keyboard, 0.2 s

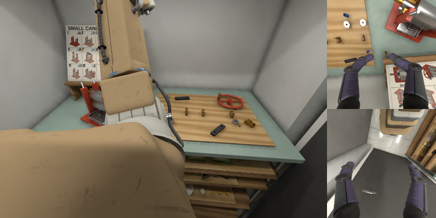R 349 181 -248, 0 100 0, -17 0 99, 126, tips 0 -74 146, 0 74 147. L -125 252 632, 1 100 0, -99 1 12, 37, tips 0 27 146, 0 -27 147. Base. Head 80 36. Camera 479, 0 59 81, 100 0 0

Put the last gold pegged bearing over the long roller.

R> a1 s2 L> r1 s2 x1 B 6 12 -2.2
